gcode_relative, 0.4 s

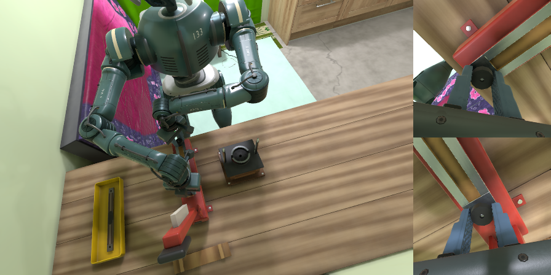R 546 -122 98, 1 -1 -100, 32 95 -1, 27. L 331 -121 97, 0 1 -100, 61 -79 -1, 27. Base. Camera 784 -19 803, -52 2 -85, 24 96 -13

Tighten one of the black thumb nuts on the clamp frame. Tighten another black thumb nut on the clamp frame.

T1 G91 G1 X-1.0 Y0.0 Z-0.1 A0.3 B-0.1 C-46.8 S22.5
T2 G91 G1 X0.9 Y-0.3 Z-0.1 A-0.4 B-0.2 C-46.6 S22.0
